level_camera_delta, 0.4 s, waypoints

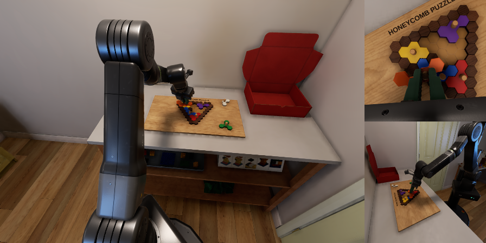R 18 562 723, 18 93 33, 88 0 -48, 11. Camera 656, 0 71 71, 100 0 0

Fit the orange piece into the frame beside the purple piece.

R561500505500449500489
